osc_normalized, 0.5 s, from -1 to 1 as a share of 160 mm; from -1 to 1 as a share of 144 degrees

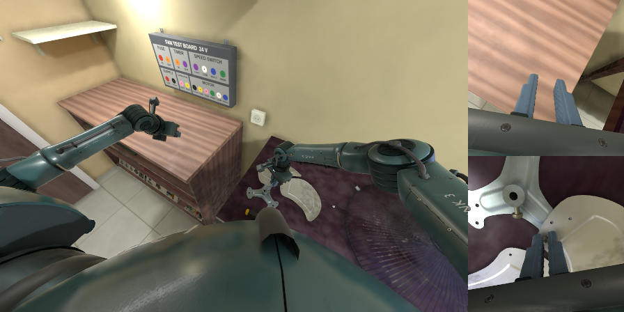R 522 -86 772, 0 0 -100, 80 61 0, 8. L 552 360 961, 61 0 -79, 0 -100 0, 23. Base. Head 11 49. Camera 106 16 1396, 65 13 -75, 20 -98 0

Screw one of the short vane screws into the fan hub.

[0.009, -0.001, -0.001, 0.000, 0.000, -0.358, 0.91, 0.000, 0.000, 0.000, 0.000, 0.000, 0.000, 0.58, 0.000, 0.000, 0.000, 0.000, 0.000]
